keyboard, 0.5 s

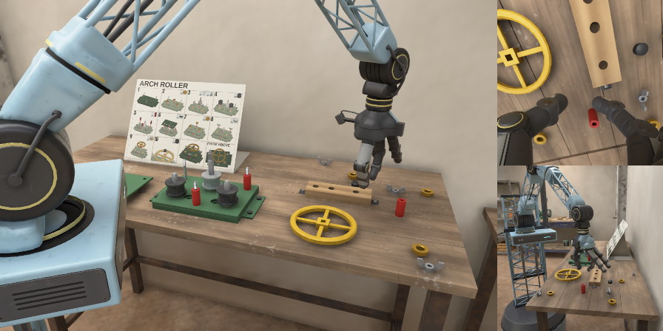R 305 404 846, 0 100 0, 62 0 78, 34, tips 0 -30 176, 30 124 157, 0 28 178, -30 125 157. Base. Camera 510, 0 40 92, 100 1 0

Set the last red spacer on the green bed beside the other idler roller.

> d73 f20 s22 e14 x1
